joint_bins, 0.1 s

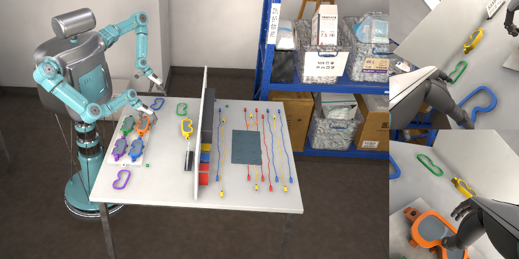R joints 47 -6 -86 79 14 -72 64, 370 152 50, -6 -2 -100, 90 44 -7, 52, tips 13 12 124, 22 79 125, 4 79 125. L joints -27 101 -31 132 -11 -45 118, 284 408 93, 1 1 -100, -98 -20 -1, 71, tips 15 12 123, 15 -106 124, 6 -43 74. Torso joints 389. Base. Camera 1548 -1473 1483, -37 71 -60, 88 47 1

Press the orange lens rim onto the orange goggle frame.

129 129 128 130 128 126 128 131 129 129 128 128 128 128 128 128 128 128 128 128 128 128 128 128 190 128 128 128 128 128 128 128 128 128 128 128 128 128
